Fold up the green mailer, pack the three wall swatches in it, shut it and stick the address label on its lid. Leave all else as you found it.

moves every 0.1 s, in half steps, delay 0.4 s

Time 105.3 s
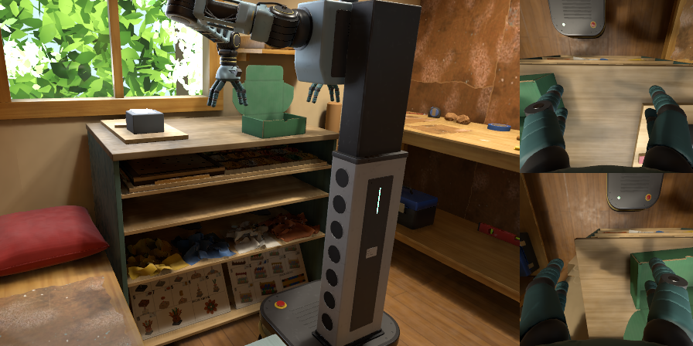C517 R575542675500600500414500449112t519434631i519566631m481566631r481434631e651479666 L476542617500600500414500449112t519566631i519434631m481434631r481566631e449466548

B490532451
L496500496 B489538442
B488543435
B487547428
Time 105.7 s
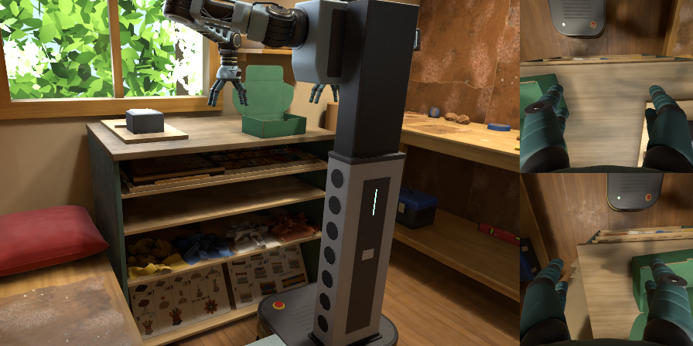C517 R578542672500600500411499454112t519434631i519566631m481566631r481434631e653479660 L476542619500600500411500454112t519566631i519434631m481434631r481566631e446466551

R499500499 B486550423
B486553419
B485555417
R499498499499500499500 B485555417
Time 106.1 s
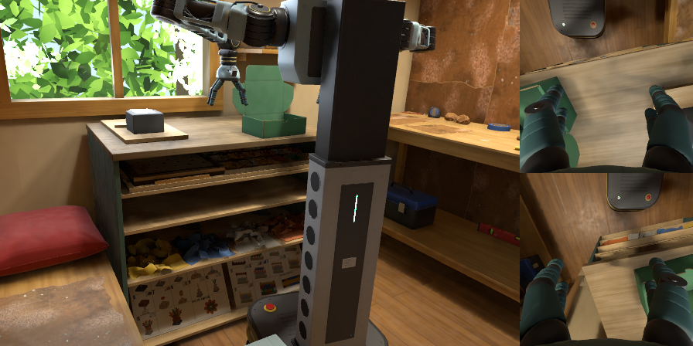C517 R585542657500600500405500470112t519434631i519566631m481566631r481434631e656479635 L475542623500600500405500470112t519566631i519434631m481434631r481566631e435466560

B486554419
B486551422
R500500500 B487548426
B488544432
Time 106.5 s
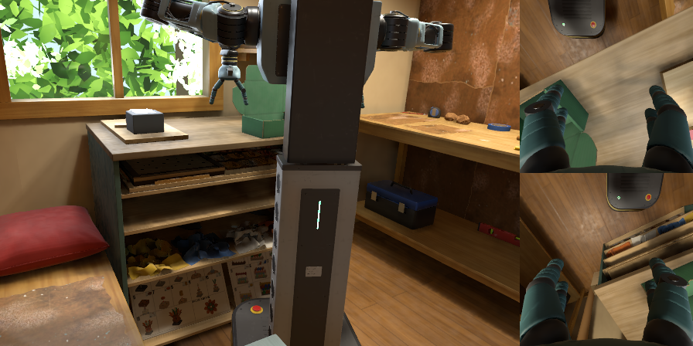C517 R591542637500600500400500493112t519434631i519566631m481566631r481434631e655479599 L476542629500600500400500493112t519566631i519434631m481434631r481566631e423466577

B489540440
B490534448
R501500499 B491527458
B493520468
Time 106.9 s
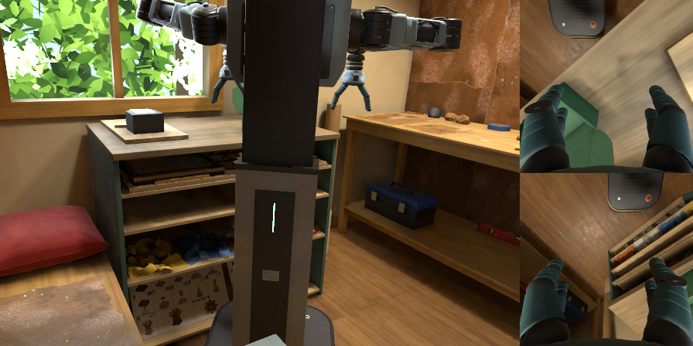C517 R591542617500600499401500515112t519434631i519566631m481566631r481434631e646479566 L478542635500600500401500515112t519566631i519434631m481434631r481566631e415466597

B496513480
B498506491
hold
hold
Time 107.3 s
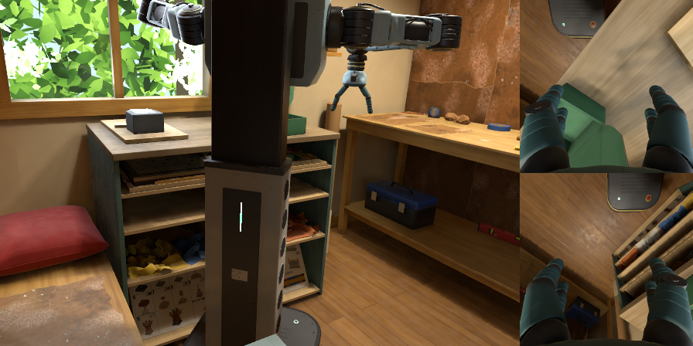C517 R589542604500600499404500529112t519434631i519566631m481566631r481434631e635479544 L479542638500600500404500529112t519566631i519434631m481434631r481566631e412466611

hold
hold
hold
hold
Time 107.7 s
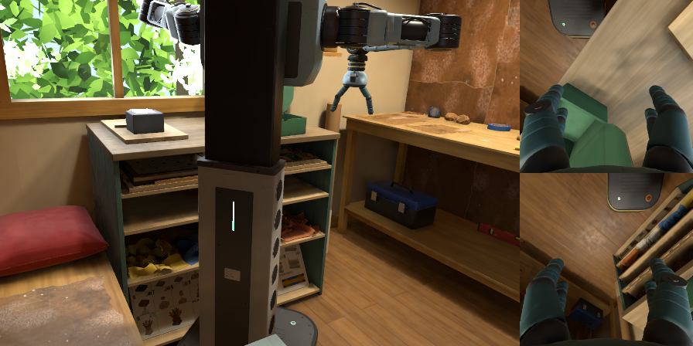C517 R589542602500600499405500532112t519434631i519566631m481566631r481434631e632479539 L480542639500600500405500532112t519566631i519434631m481434631r481566631e411466614

hold
hold
L484506496500504500500t500496500i500505500m500506500r500495500
L468514495500510500500t500488500i500512500m500513500r500487500
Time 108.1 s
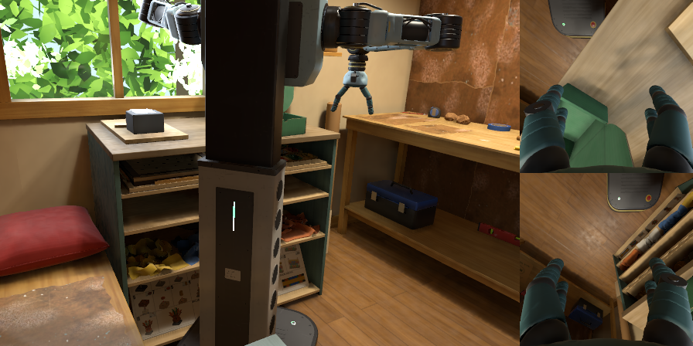C517 R589542602500600499405500532112t519434631i519566631m481566631r481434631e632479539 L480542639500600500405500532112t519566631i519434631m481434631r481566631e411466614

L435524499500518500500t500488500i500512500m500513500e449534463
L405528509500524500500t500489500i500511500m500512500r500488500e435546446
L378526524500528500500t500489500i500511500m500512500r500488500
L361520538501530501500t500490500i500511500m500505500r500489500
L352512553501530501500t500496500i500504500m500505500r500495500
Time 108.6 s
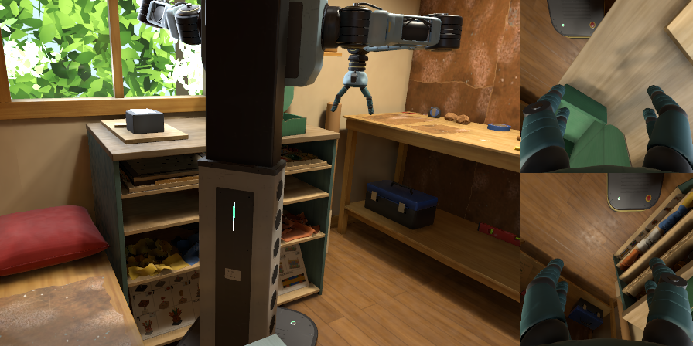C517 R589542602500600499405500532112t519434631i519566631m481566631r481434631e632479539 L479543639500600500406500533107t519561631i519439631m481439631r481562631e410467613

L350506558501528501500t500497500i500504500m500504500r500496500
L348502562501528501500t500498500i500503500m500505500r500496500
L347502564500528503500t500491500i500513500m500513500r500487500
L347502564500530503500t500497500i500504500m500505500r500495500
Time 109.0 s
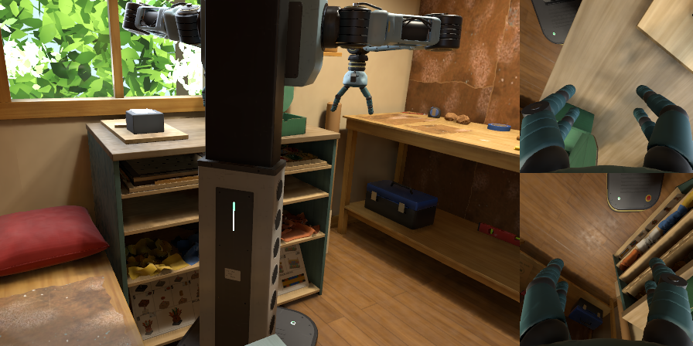C517 R589542602500600499405500532112t519434631i519566631m481566631r481434631e632479539 L462547642501600500411501546078t519546631i519452631m481453631r481547631e399474602

L347502564501530501500t500501500i500499500m500499500r500502500
L347502564501530501500
L350500564503528503500
L355500561503526503500
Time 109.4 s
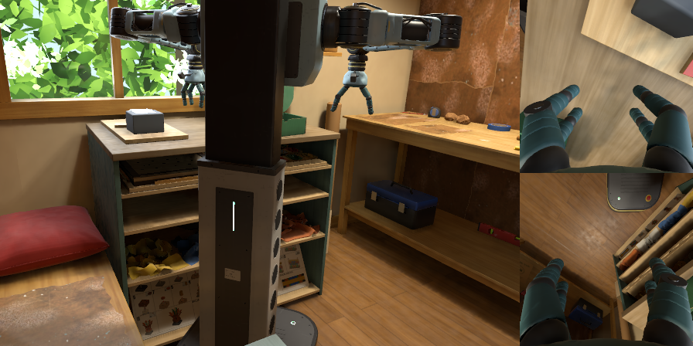C517 R589542602500600499405500532112t519434631i519566631m481566631r481434631e632479539 L438548652501600500420501560068t519542631i519458631m481458631r481541631e392479592

L368498557503524503500
L394498546503520503500
L422498535503516503500
L455498519
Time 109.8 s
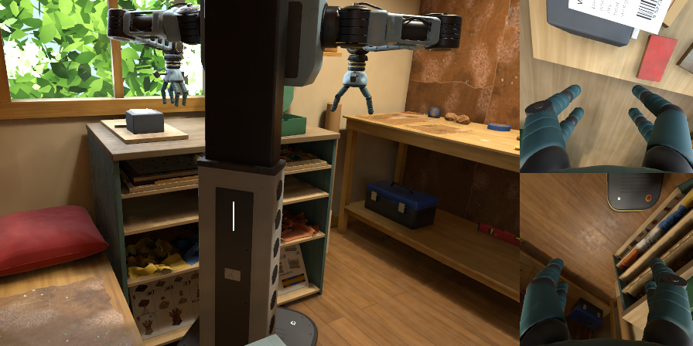C517 R589542602500600499405500532112t519434631i519566631m481566631r481434631e632479539 L414549662501600499431501572069t519543631i519458631m481458631r481542631e391479590

hold
L494496503
hold
hold
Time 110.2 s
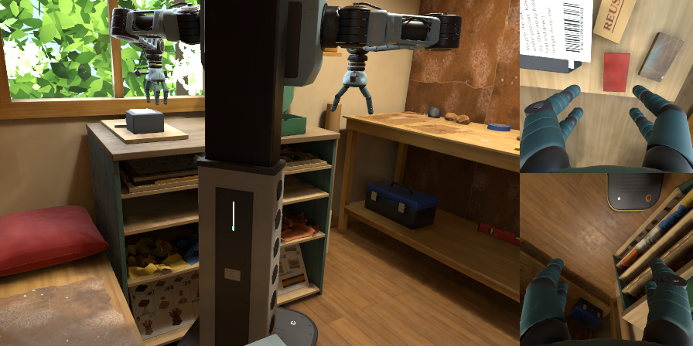C517 R589542602500600499405500532112t519434631i519566631m481566631r481434631e632479539 L395549670501600499440501580070t519543631i519457631m481457631r481543631e393479595

hold
hold
hold
L503496497
L504496496
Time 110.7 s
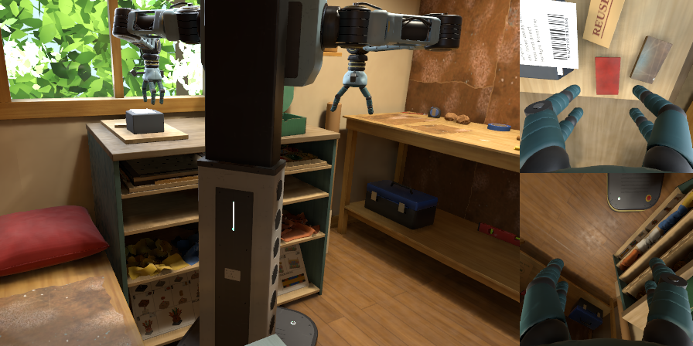C517 R589542602500600499405500532112t519434631i519566631m481566631r481434631e632479539 L392549671500600500441500581070t519543631i519457631m481457631r481543631e394478596

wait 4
L500516497t500498500i500503500m500503500r500497500
L499538499t500494500i500509500m500509500r500491500
L497570500t500498500i500503500m500503500r500497500
L497592500t500494499i500509499m500509499r500491499
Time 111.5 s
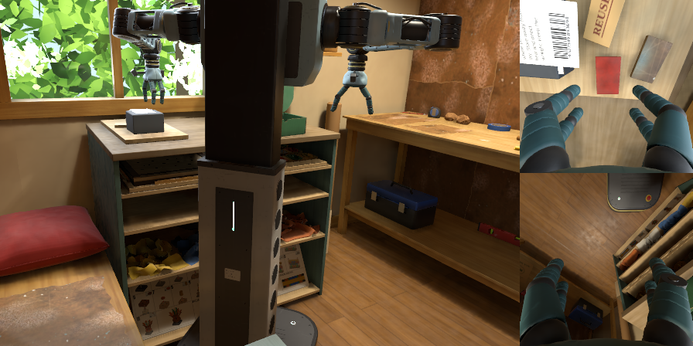C517 R589542602500600499405500532112t519434631i519566631m481566631r481434631e632479539 L393549671500600500441500581070t519543631i519457631m481457631r481543631e394478596

L496598499t500502500i500497500m500496500r500503500
L499590499500500500500m500496500
L499568496i500495500
L500546497r500503500
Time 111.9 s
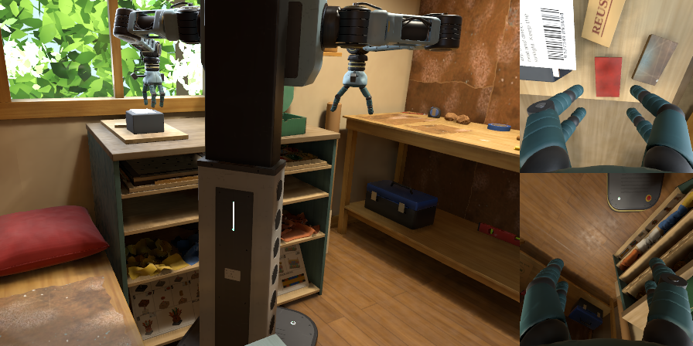C517 R589542602500600499405500532112t519434631i519566631m481566631r481434631e632479539 L393554671500600500441500581061t519539631i519462632m481463631r481538631e395479597

L500524497
hold
hold
Lt500495500i500505500m500505500r500495500
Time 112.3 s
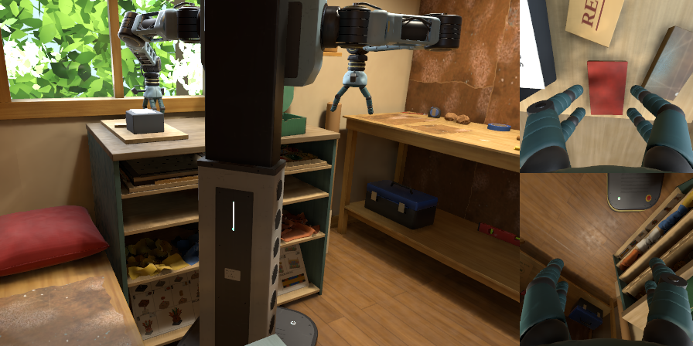C517 R589542602500600499405500532112t519434631i519566631m481566631r481434631e632479539 L392569672500600499441501581064t519541631i519460631m481460631r481540631e398482602

hold
Lm500505500
Lt500495500i500505500m500505500r500495500
Lt500495500i500505500m500505500r500495500
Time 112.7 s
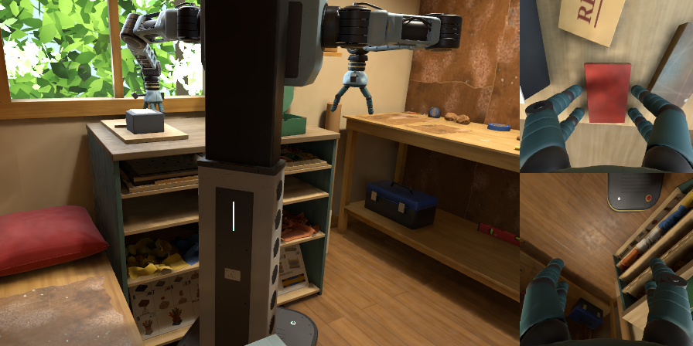C517 R589542602500600499405500532112t519434631i519566631m481566631r481434631e632479539 L392572671500600500441500581066t519541631i519459631m481459631r481541631e399483603

Lt500495500i500505500m500505500r500495500
Lt500495500i500505500m500505500r500495500
Lt500500499i500505500m500500499r500500499
Lt500498500i500503500m500503500r500497500
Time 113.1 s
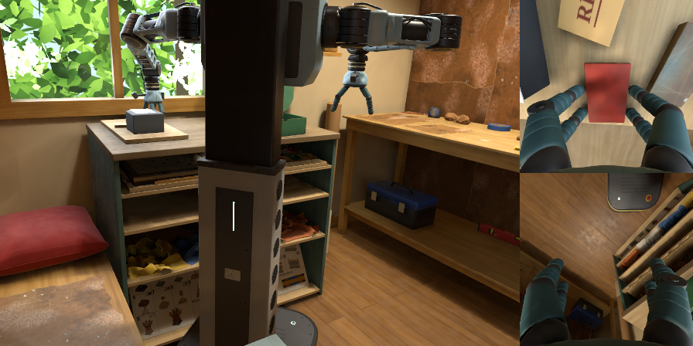C517 R589542602500600499405500532112t519434631i519566631m481566631r481434631e632479539 L392571672500600500441500581058t519537631i519463631m481464631r481537631e399483603

Lt500494499i500510499m500510499r500490499
Lt500489498i500516497m500517497r500483497
Lt500488498i500518497m500518497r500481497
L500500497
L500490497m500517496
L500474497i500517496
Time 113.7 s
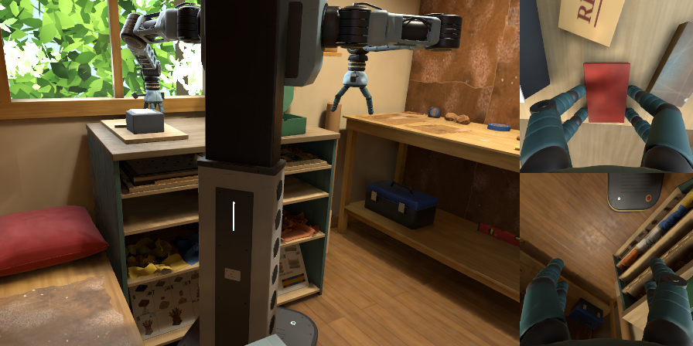C517 R589542602500600499405500532112t519434631i519566631m481566631r481434631e632479539 L392571672500600500441500581051t519534631i519466631m481467631r481534631e399483603

L500448497
L500426497
L501406496
L503400497
L503410497
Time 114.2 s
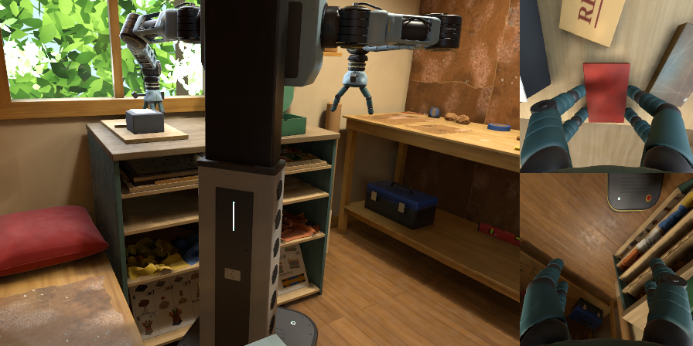C517 R589542602500600499405500532112t519434631i519566631m481566631r481434631e632479539 L392571672500600500441500581050t519533631i519467631m481467631r481533631e398483602

L501430499
L500456497
hold
hold
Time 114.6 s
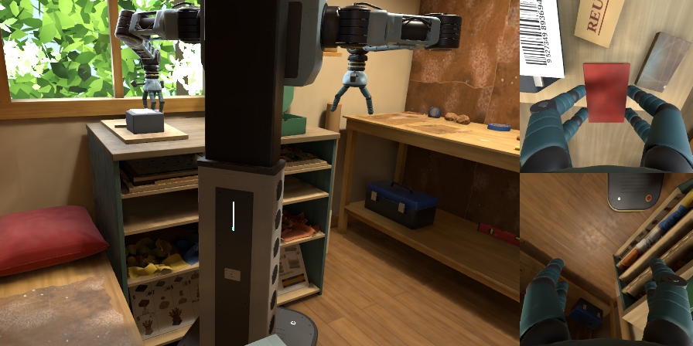C517 R589542602500600499405500532112t519434631i519566631m481566631r481434631e632479539 L392558671500600500441500581050t519533631i519467631m481467631r481533631e395480598

hold
hold
Rt500506500i500494500m500494500r500506500 L526496486
Rt500512500i500488500m500488500r500512500 L554496472
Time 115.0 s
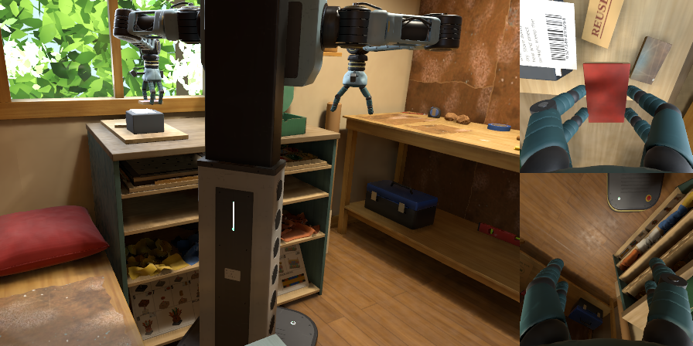C517 R589542602500600499405500532112t519434631i519566631m481566631r481434631e632479539 L392549672500600500441500581050t519533631i519467631m481467631r481533631e394479596

Rt500512500m500488500r500512500 L594496453
Rt500511500i500489500m500489500r500511500 L626496437
Rt500511500i500490500m500489500r500511500 L648494428
Rt500511500i500489500m500489500r500511500 L658494421
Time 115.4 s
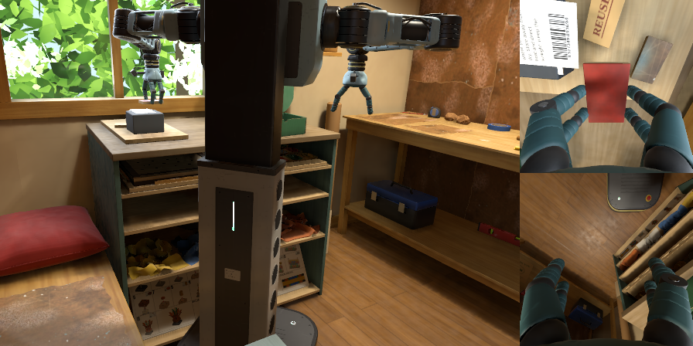C517 R589542602500600499405500532109t519438631i519563632m481563631r481437631e632479539 L394549671500600500441500581050t519533631i519467631m481467631r481533631e394479596

Rt500504500i500490500m500490500r500510500 L660494421
Rt500504500i500497500m500496500r500504500 L662496419
Rt500503500i500496500m500496500r500504500 L662496419
Ri500497500m500496500r500503500 L662496419
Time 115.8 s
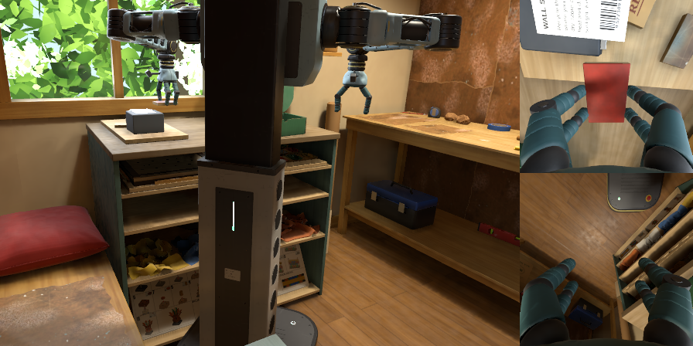C517 R589542602500600499405500532081t519453631i519550632m481549631r481451632e632479539 L413548662499600500441499581050t519533631i519467631m481467631r481533631e391480590

Rt500509499i500485499m500485499r500515499 L661496418
Rt500502500i500497500m500497500r500503500 L660496421
Rt500499500i500501500m500502500r500498500 L659496428
Rt500496500r500494500e501500501 L657498443e583458601
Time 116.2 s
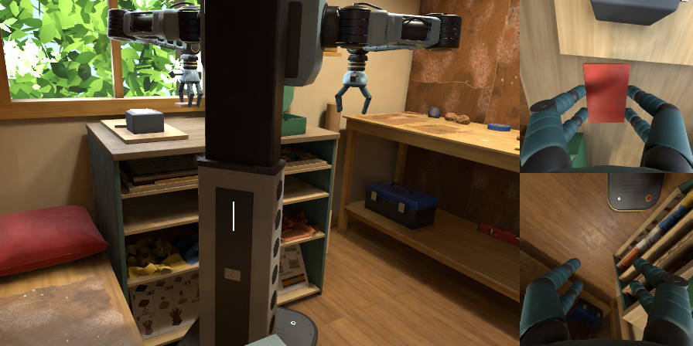C517 R589542602500600499405500532069t519458631i519543632m481542631r481457631e632479539 L438548650499600501441499581050t519533631i519467631m481467631r481533631e391480590

L654500483
L648502525
L642506562
L642508582e646490586
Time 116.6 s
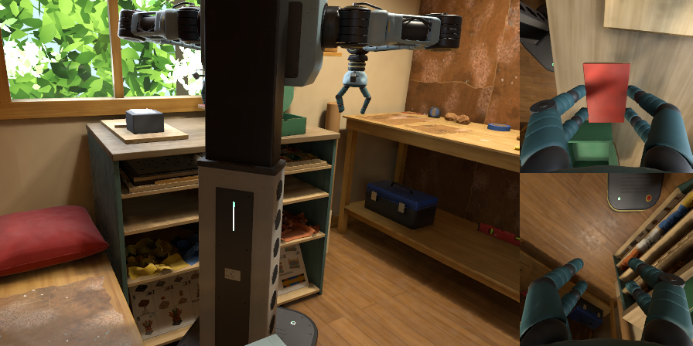C517 R589542602500600499405500532061t519461631i519538632m481538631r481462631e632479539 L463547639499600500441499581050t519533631i519467631m481467631r481533631e397479600

L643508592500502497500e651498571
L643508595
L642508596
L639512593503500497500
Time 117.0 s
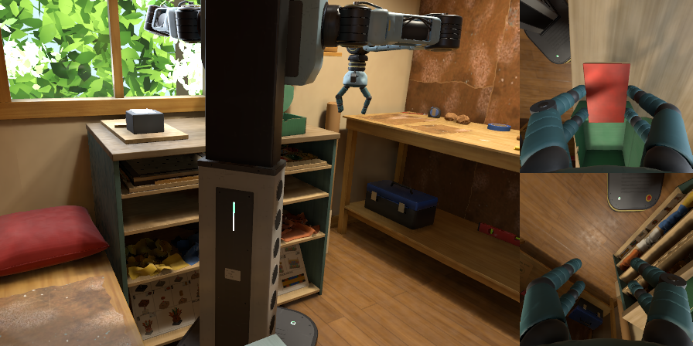C517 R589542602500600499405500532065t519459631i519540632m481540631r481459631e632479539 L487548643499600499441500581050t519533631i519467631m481467631r481533631e414473617

L622528582
L601550566
L566582542e603558491
L535608522e574562486
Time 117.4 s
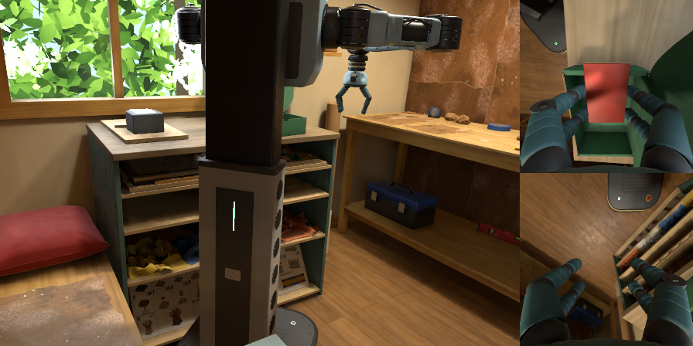C517 R589542602500600499405500532065t519459631i519540632m481540631r481459631e632480539 L509550658499600499442501581050t519533631i519467631m481467631r481533631e438474628

L511610509
L501598501
L497570500
L499546499t500492499i500512498m500513498r500487498
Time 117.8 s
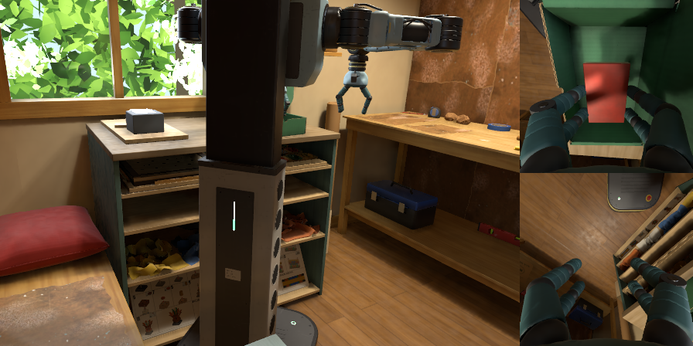C517 R590542602500600499405500532065t519459631i519540632m481540631r481459631e632480539 L524558668499600499442501581050t519533631i519467631m481467631r481533631e461481629

Lt500497500i500504500m500504500r500496500
Lt500501500i500499500m500499500r500501500
Lt500503500i500497500m500497500r500503500
Lt500505500i500495500m500495500r500505500
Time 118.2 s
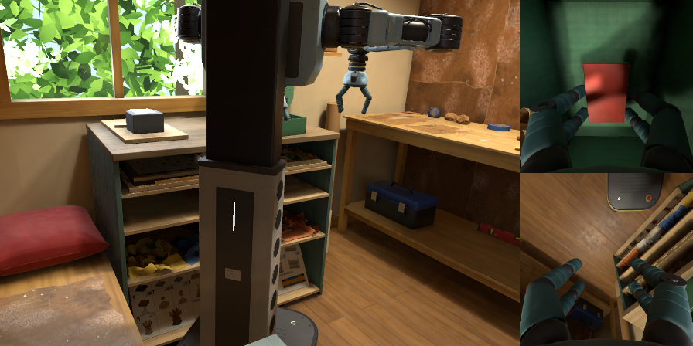C517 R589542602500600499405500532065t519459631i519540632m481540631r481459631e632479539 L525573669500600499442501581050t519533631i519467631m481467631r481533631e467490627

Lt500509500i500492500m500491500r500509500
Lt500506500m500493500r500507500
Li500496500m500496500r500504500
hold
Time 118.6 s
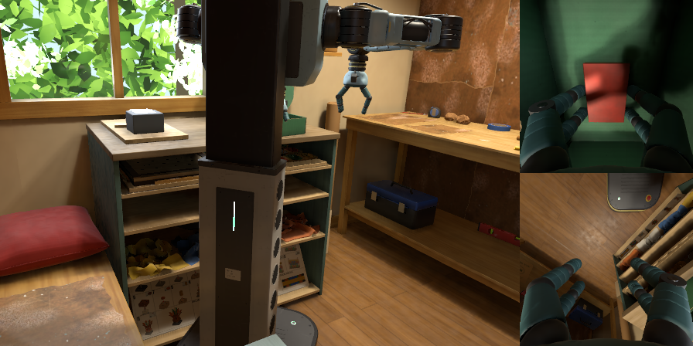C517 R589542602500600499405500532065t519459631i519540632m481540631r481459631e632479539 L525575669500600500442500581055t519535631i519465631m481465631r481535631e468492627

L497488497
L497474497
L497448497
L497424497
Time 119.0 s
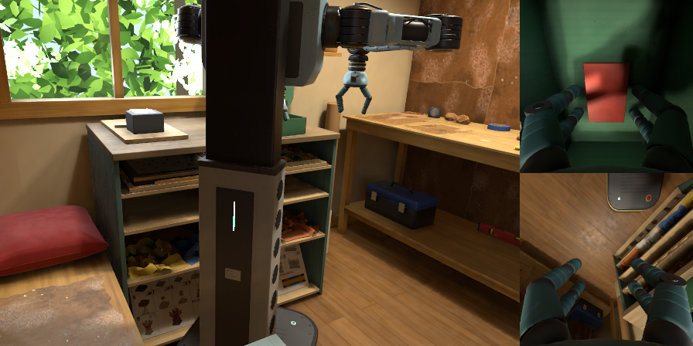C517 R589542602500600499405500532065t519459631i519540632m481540631r481459631e632479539 L525575669500600500442500581068t519542631i519458631m481458631r481542631e468492627

L499402499
L494396497t500506500i500494500m500494500r500506500e482446510
L483418486500496500500t500518500i500482500m500482500r500518500e469448508
L465448470500488500500i500482500m500482500r500518500
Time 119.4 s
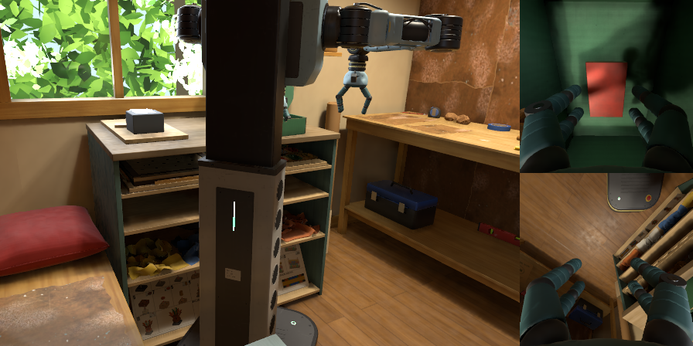C517 R589542602500600499405500532065t519459631i519540632m481540631r481459631e632479539 L525571669500600500442500581068t519542631i519458631m481458631r481542631e466490627

L434472444500478500500t500512500
L403480421497468500500r500506499
L379480403497460500500
L367478390497456500500e349466472
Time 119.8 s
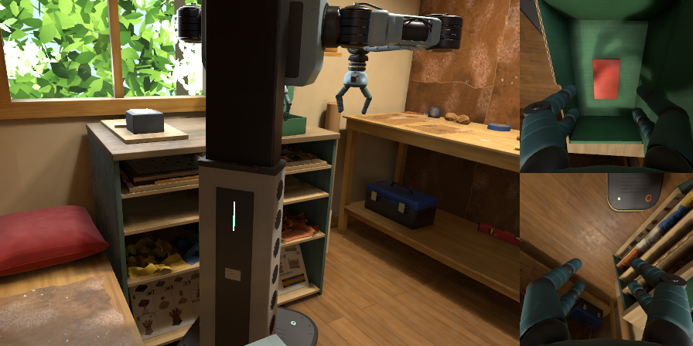C517 R590542602500600499405500532065t519459631i519540632m481540631r481459631e632479539 L524556668500600501441500581088t519553631i519449632m481449632r481551632e462481629

L362478383497454500500
L361478381497452500500
L360478386496452501500
L357480400497454503500
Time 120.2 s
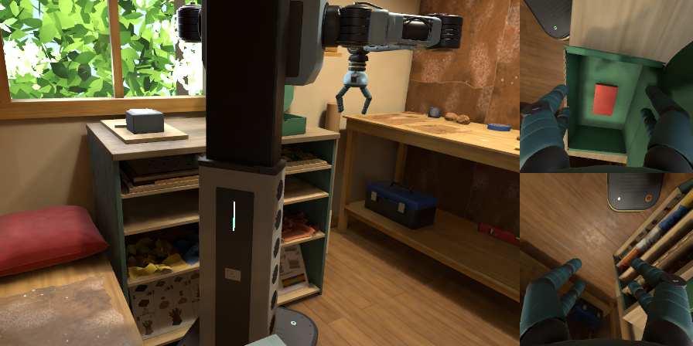C517 R589542602500600499405500532065t519459631i519540632m481540631r481459631e632479539 L510552657500600501428500569105t519560631i519440631m481440631r481560631e444476629

L349486429497458503500
L345492462499462501500
L336496499497464500500
L330500524499466501500
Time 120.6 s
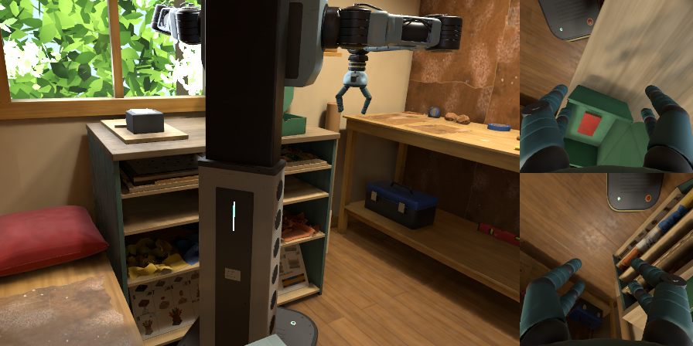C517 R589542602500600499405500532065t519459631i519540632m481540631r481459631e632480539 L488549639501600501413500549105t519561631i519440631m481440631r481561631e419472620

L326502540497468503500
L324504547499470504500
L323504548499470504500
L323504548500470503500e478524426
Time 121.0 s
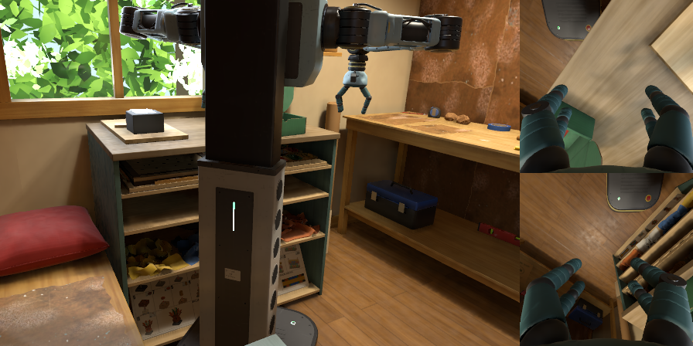C517 R589542602500600499405500532065t519459631i519540632m481540631r481459631e632480539 L464547633501600501404501529105t519560631i519440631m481440631r481561631e398477602

L321504547500470503500
L321504547500470503500
L321504547500470503500
L323502548500470503500
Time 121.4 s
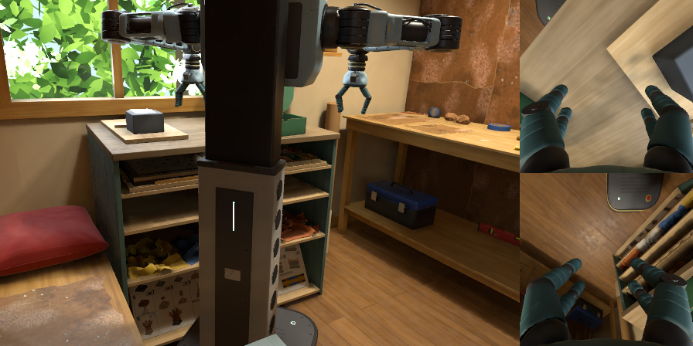C517 R589542602500600499405500532065t519459631i519540632m481540631r481459631e632480539 L437547641501600500401501513105t519560631i519440631m481440631r481561631e388482584

L323502548500470503500
L323502548501470504500
L328502545501470504500
L338502544503472503500
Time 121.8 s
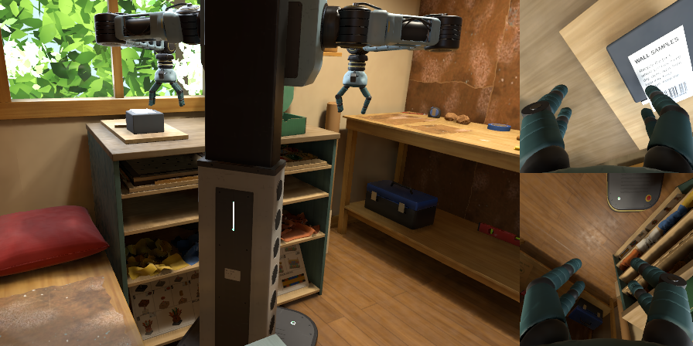C517 R589542602500600499405500532065t519459631i519540632m481540631r481459631e632480539 L409548648501600499400501497105t519560631i519440631m481440631r481561631e386484576

L368500534503476503500
L401498525501482504500
L440498514
hold
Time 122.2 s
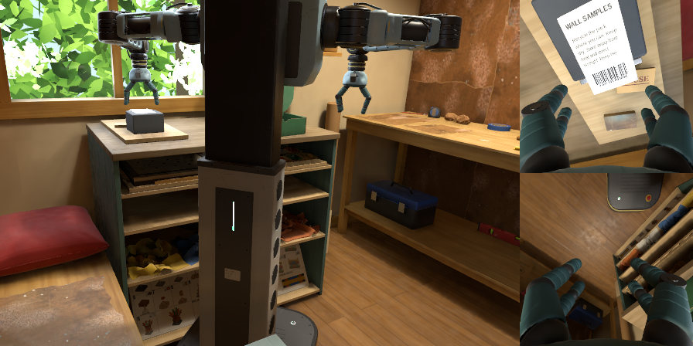C517 R589542602500600499405500532065t519459631i519540632m481540631r481459631e632480539 L382549656502600499402501481105t519560631i519440631m481440631r481561631e387482580

hold
hold
hold
hold
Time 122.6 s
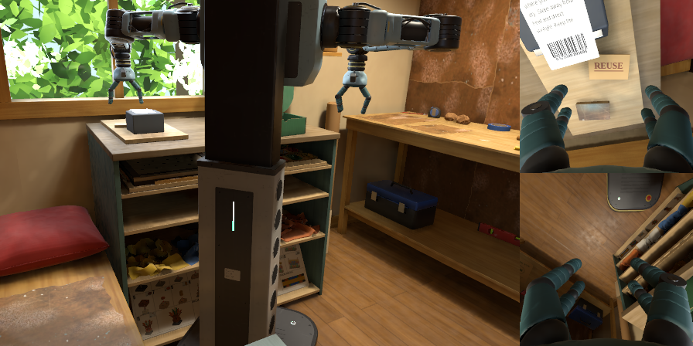C517 R589542602500600499405500532065t519459631i519540632m481540631r481459631e632480539 L366549660501600499404501471105t519560631i519440631m481440631r481561631e390480588

hold
hold
R503500497
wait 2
R503498497 L501514493t500498501i500503501m500503501r500496501
L504536490t500494501i500510502m500509502r500490502
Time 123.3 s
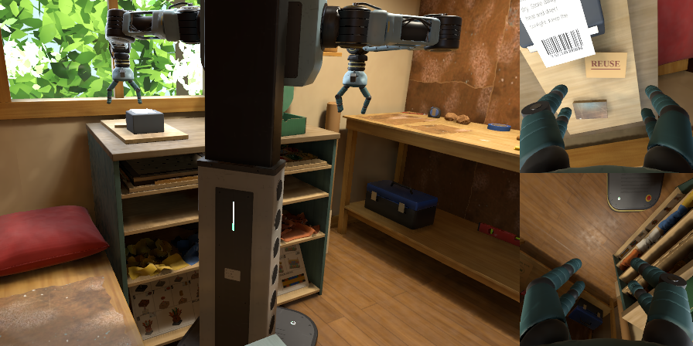C517 R589542602500600499405500532065t519459631i519540632m481540631r481459631e632480539 L365549661500600500404500471105t519560631i519440631m481440631r481561631e391480589

L506568483t500498500i500503501m500503501r500496501
L509592480t500495501i500509502m500509502r500491502
L507598479t500502499i500496498m500497498r500504499
L506588483i500496498
L504566487503500500500
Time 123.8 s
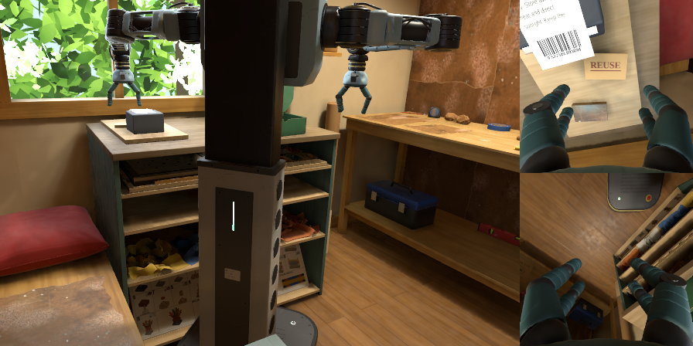C517 R589542602500600499405500532065t519459631i519540632m481540631r481459631e632480539 L366552660500600500404500471097t519557632i519444632m481444633r481556632e391480589

L503544492m500497499
L503524494
hold
hold
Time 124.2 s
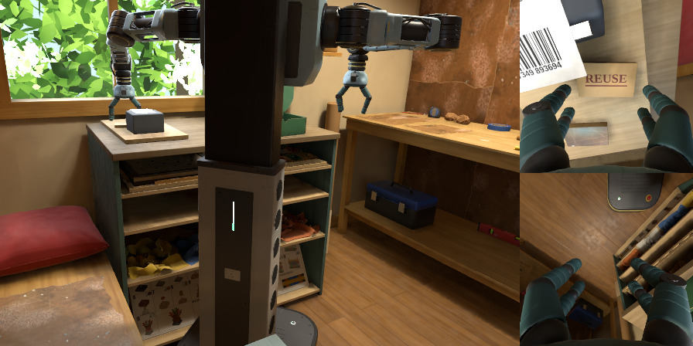C517 R589542602500600499405500532065t519459631i519540632m481540631r481459631e632479539 L367567657500600499404500471099t519558631i519443632m481443632r481557632e391482591

Lt500495500i500505500m500505500r500496500
hold
Lt500495500i500505500m500505500
Lt500495500i500505500m500505500r500496500
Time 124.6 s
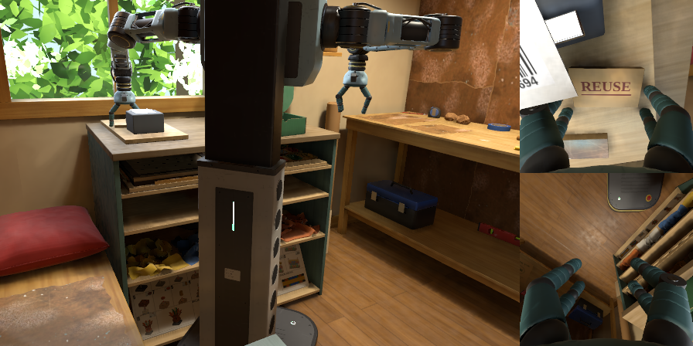C517 R589542602500600499405500532065t519459631i519540632m481540631r481459631e632479539 L367572657500600500404500471101t519559631i519441631m481442631r481558631e392483592

Lt500495500i500505500m500505500r500496500
Lt500495500i500505500m500505500r500496500
Lt500500501i500501500m500505500r500496500
Lt500501500m500505500r500496500
Lm500505500r500496500
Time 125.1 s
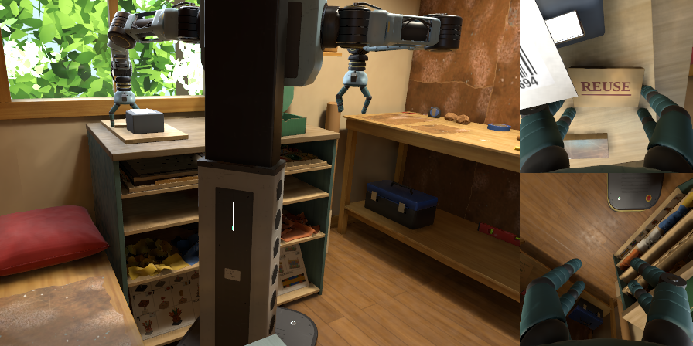C517 R589542602500600499405500532065t519459631i519540632m481540631r481459631e632479539 L367572657500600500404500471090t519553631i519447631m481447631r481555631e392483592

Lm500505500r500496500
Lm500506500r500495500
Lm500506500
Lm500506500r500495500
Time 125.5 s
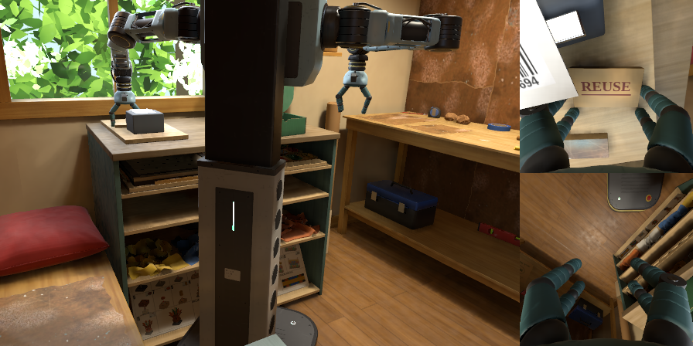C517 R589542602500600499405500532065t519459631i519540632m481540631r481459631e632479539 L367572657500600500404500471088t519552631i519448631m481452631r481551631e392483592

Lm500506500r500495500
Lm500506500r500495500
Lm500506500r500495500
Lm500505500r500495500
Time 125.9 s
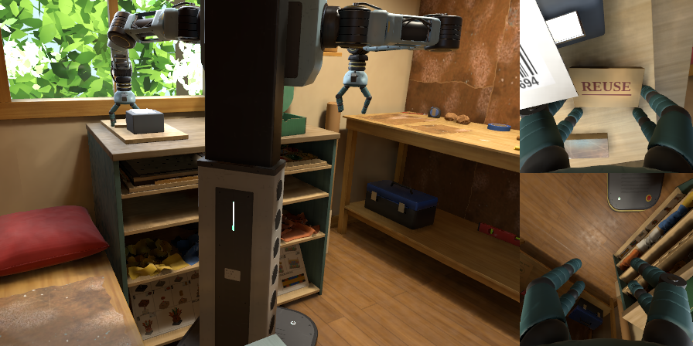C517 R589542602500600499405500532065t519459631i519540632m481540631r481459631e632479539 L367572657500600501404500471088t519552631i519448631m481458631r481547631e392483592

Lm500505500r500495500
Lm500505500r500494500
Lm500505500
Lm500505500r500495500
Lm500505500r500495500
Lm500505500r500495500
